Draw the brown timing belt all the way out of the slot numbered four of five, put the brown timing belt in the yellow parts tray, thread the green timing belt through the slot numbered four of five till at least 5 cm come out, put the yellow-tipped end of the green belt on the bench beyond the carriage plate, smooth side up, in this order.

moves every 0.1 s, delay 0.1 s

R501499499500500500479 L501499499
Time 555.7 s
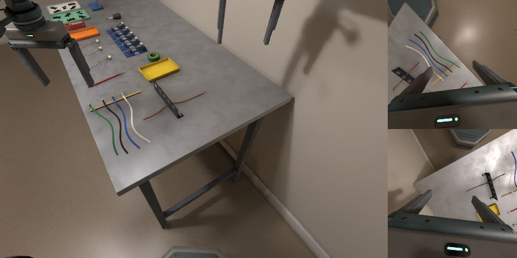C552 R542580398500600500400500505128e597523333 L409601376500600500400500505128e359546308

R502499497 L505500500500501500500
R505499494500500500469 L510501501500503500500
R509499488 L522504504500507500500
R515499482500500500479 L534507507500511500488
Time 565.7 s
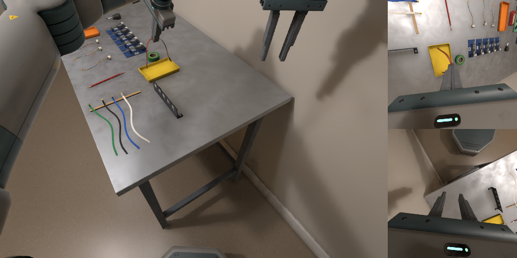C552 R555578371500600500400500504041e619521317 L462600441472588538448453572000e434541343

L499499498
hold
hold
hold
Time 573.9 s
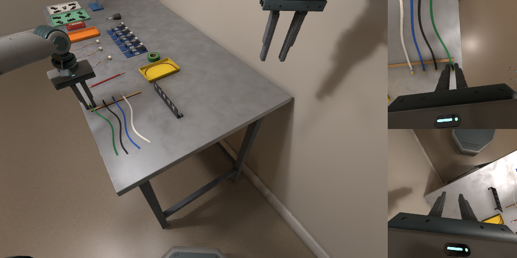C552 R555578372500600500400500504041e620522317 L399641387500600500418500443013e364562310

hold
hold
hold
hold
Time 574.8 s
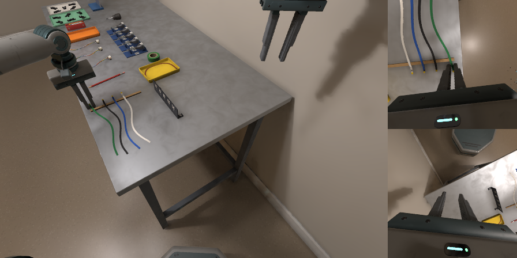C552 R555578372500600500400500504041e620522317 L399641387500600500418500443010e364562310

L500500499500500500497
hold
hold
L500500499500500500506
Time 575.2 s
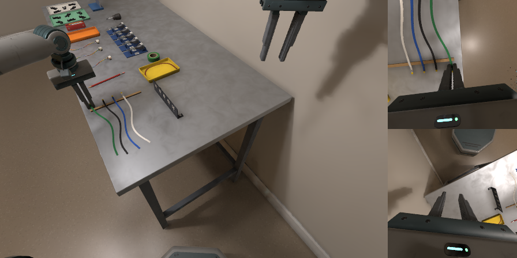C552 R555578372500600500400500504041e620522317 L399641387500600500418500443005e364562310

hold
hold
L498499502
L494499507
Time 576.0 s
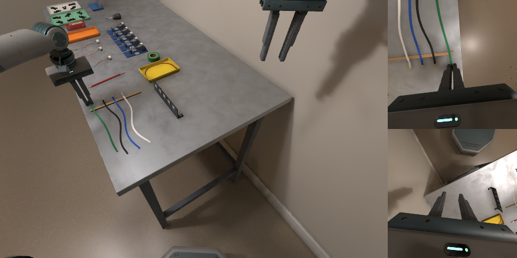C552 R555578372500600500400500504041e620522317 L396640392501600499418500443006e366562312

L492499511
L495499507501500501512
hold
L499499501
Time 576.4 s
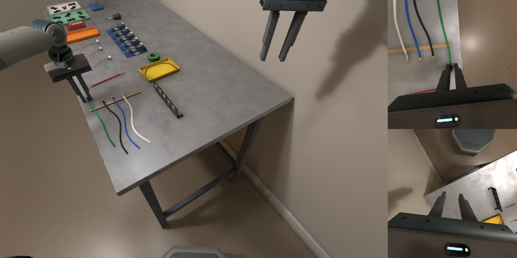C552 R555578371500600500400500504041e620522317 L393640396500600500418500443018e369562315

hold
hold
L502497497
L504496495
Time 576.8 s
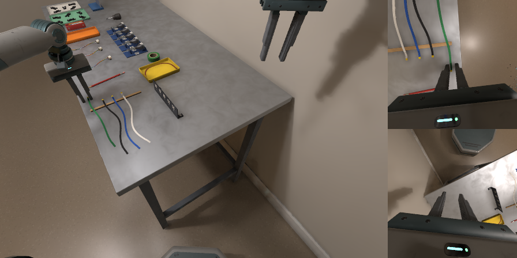C552 R555578371500600500400500504041e620522317 L393640396500600500418500443018e369562315

L505494493500500500503
L505494493
L503495494
hold
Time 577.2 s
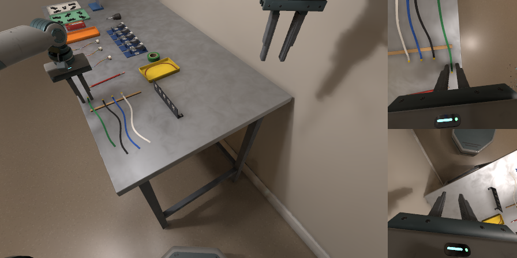C552 R555578371500600500400500504041e620522317 L394639395500600500418500443021e368562314

L501498498
hold
hold
hold
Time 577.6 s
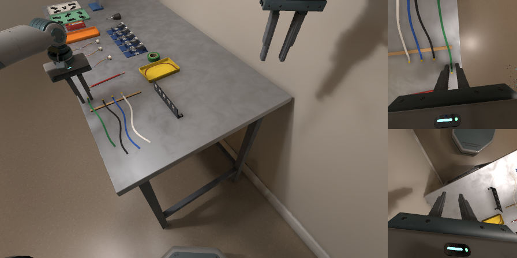C552 R555578372500600500400500504041e620522317 L394639394500600500418500443021e368561313

hold
hold
hold
hold
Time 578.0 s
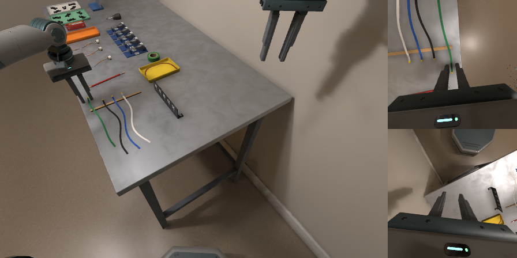C552 R555578372500600500400500504041e620522317 L394639394500600500418500443021e368561313

hold
hold
hold
hold
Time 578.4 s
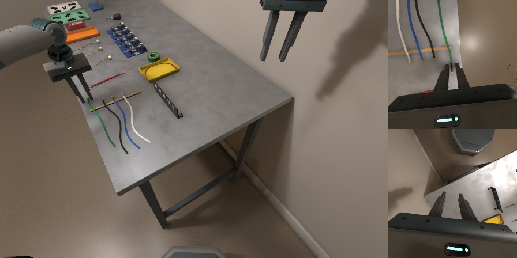C552 R555578372500600500400500504041e620522317 L394639394500600500418500443021e368561313

hold
hold
hold
L501498499500500500496
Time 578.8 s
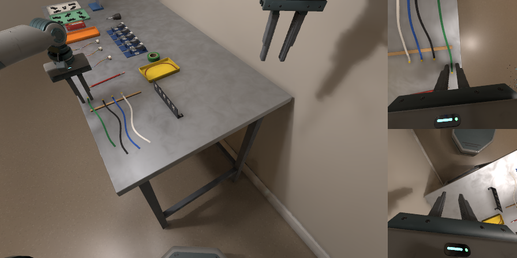C552 R555578372500600500400500504041e620522317 L394639394500600500418500443021e368561313

L501499499500502500500
L502500499500505500500
L503502498500507500497
L503502498500508500500
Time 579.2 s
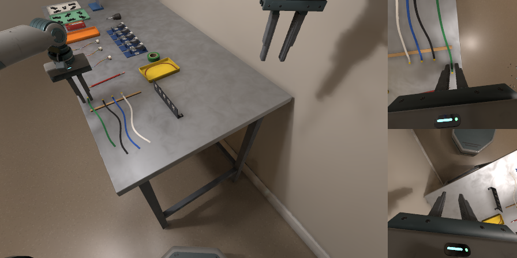C552 R555578372500600500400500504041e620522317 L395639394500600500416500446014e368562313

L503502498500507500500
L502502499
L501503499
L501503499
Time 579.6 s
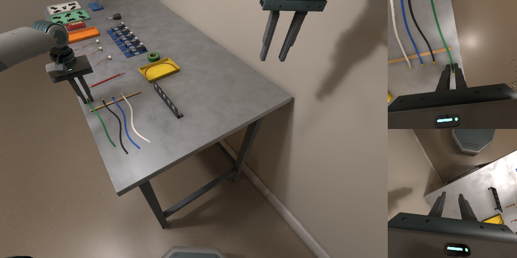C552 R555578372500600500400500504041e620522317 L395641394500600500412500452014e368562314

L501502499
L501503499
L501499499
hold
hold
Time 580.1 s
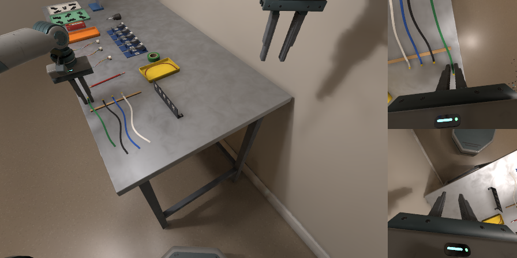C552 R555578372500600500400500504041e620522317 L395641394500600500412500452013e368563314

hold
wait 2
L500499499500500500497
L500500499
L500500499500500500497
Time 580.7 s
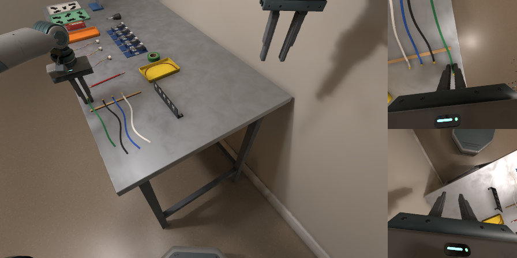C552 R555578372500600500400500504041e620522317 L395641394500600500412500452010e368563314

hold
L501500499500500500497
hold
hold
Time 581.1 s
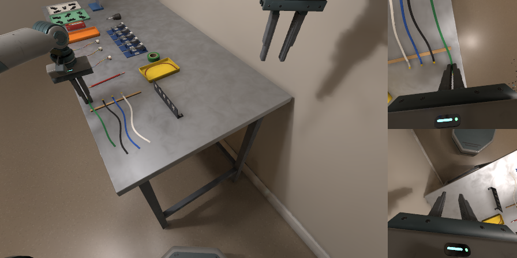C552 R555578372500600500400500504041e620522317 L395641394500600500412500452006e368563314

L501500499500500500506
hold
hold
R497502500499506500500 L502497498500501500500
R493505501497513501500 L504493497500504500500
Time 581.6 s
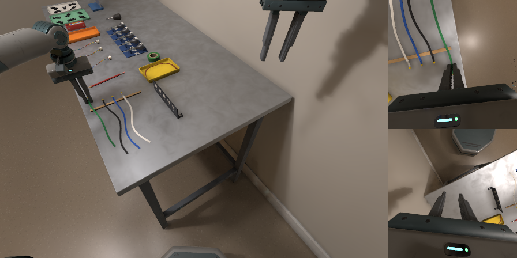C552 R555578372500600500400500504041e620522317 L395641394500600500412500452006e368563314

R487510504495525502500 L507483495500509500500
R481514505493535503500 L510471492500515500500
R477518507492544503500 L512460488500522500500
R475520507491548503500e479508515 L514452484500527500500
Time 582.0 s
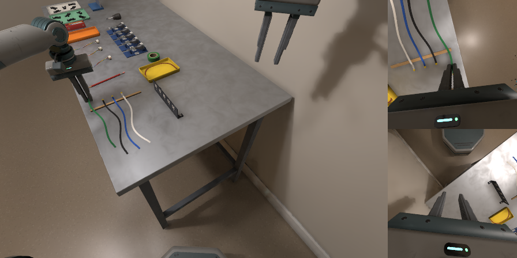C552 R551581373498600495404499528041e616523320 L397636393500600500408500460006e367561313

R474521507490549503500 L516447481500529500500
R473520508490550503497 L517446480499529500500
R473520508490550503500 L522447479499529500500e500476500
R473521508490550503500 L527449479499529500500
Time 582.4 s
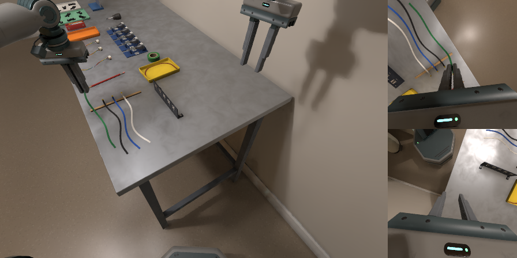C552 R542588376489599487435503576041e610526324 L402620387500600501400500491006e364554310

R474521508488549502497 L532452478499528500500
R474521509486549500493e480511512 L537456478499526500500
R473521509483548498500e473509514 L541466480499525500500
R473521508481547497496e471512515 L543478483499524500500
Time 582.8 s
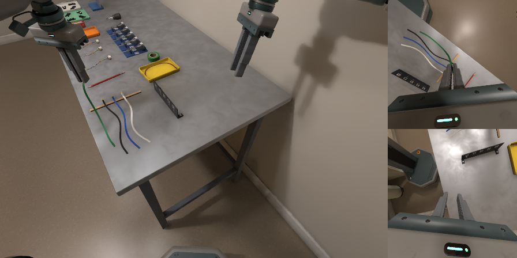C552 R536597383478596483490515598031e608531331 L416604387500600501404500526006e367548317

R473521508480547497500 L547496488499522500500
R474521508480547496496 L550511492500521499500
R474521509480547496500 L553522494500520499500
R473520509480546496500 L553528495500519499500
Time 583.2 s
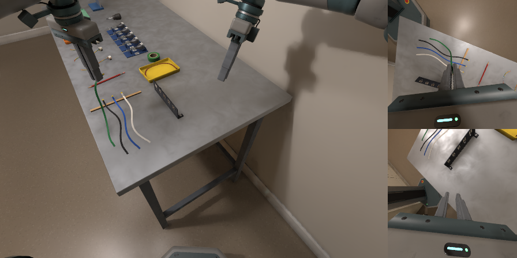C552 R523604382470592474542537583023e596534332 L428600376500600500413500550006e370545315

R473520508479546496500 L550532497500518500500
R473520508478545495500 L548536498500517500500
R474521507475543493500 L544540500500516500500e528518521
R473521508473542491500 L542543502501515499500
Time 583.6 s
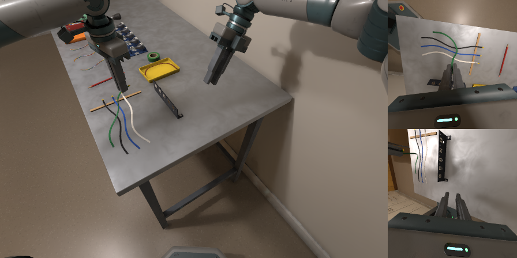C552 R513611385460587471579549537023e589540335 L445611375500600499427500568006e378550323

R473521508471541490500 L539545503501513499500
R472520508470540490500 L538545503501512499500
R473520508470540490500 L536541503500510500500
R473521507470539490500 L533534504501508500500
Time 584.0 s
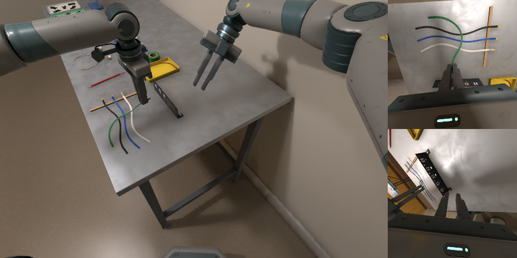C552 R508619393452580464588542477023e578550342 L462627382500600500440500580006e391559335

R474521506471539490500 L526523505501505500500
R473520505472537491500 L519512505501503500500
R474519501477530492500 L512504503
R476518496483522494500 L507500502
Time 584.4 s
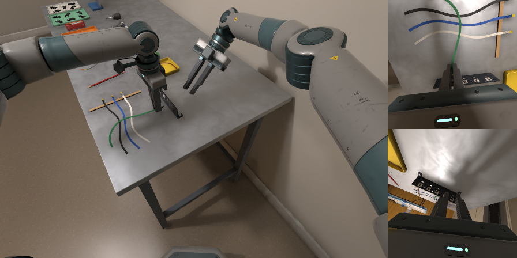C552 R498627396443573461569516429023e564561343 L471637384500600500446500584006e399564339

R478516491491513497500
R481515488
R486511488499502500500
R490507490
